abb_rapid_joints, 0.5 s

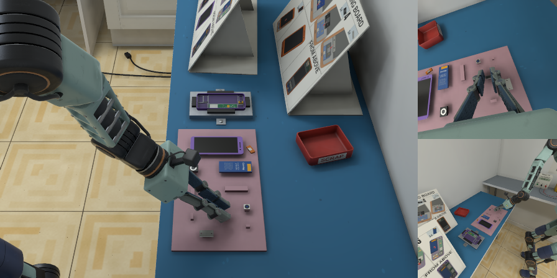R joints 26 52 36 127 -143 47 -40, 574 12 838, 66 -12 -74, -18 -98 0, 17. Torso joints 376. Camera 430 -632 1692, 13 70 -70, 98 -18 0
MoveAbsJ [25.6,52.2,36.1,127.1,-143.1,47.0,-40.4], vmax, fine, tool0;
g_MoveTo 17.4;
Set_torso [376.3];

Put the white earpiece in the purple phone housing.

MoveAbsJ [17.4,47.4,37.6,122.8,-129.1,44.5,-45.6], vmax, fine, tool0;
g_MoveTo 15.0;
